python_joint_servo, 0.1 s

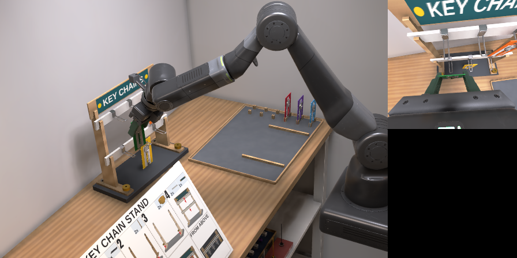R joints -24 44 70 -23 38 43, 736 178 233, 54 -3 -84, -7 -100 -1, 51. Torso joints 489. Base. Camera -242 1352 1107, 47 -72 -51, -86 -51 -8
arm.servo_j([-0.421, 0.770, 1.226, -0.408, 0.672, 0.757])
arm.gripper.move(0.051)
torso.move(0.489)
base.move(0.000, 0.000, 0.000)

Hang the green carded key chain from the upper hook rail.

arm.servo_j([-0.424, 0.806, 1.152, -0.397, 0.703, 0.737])
arm.gripper.move(0.041)
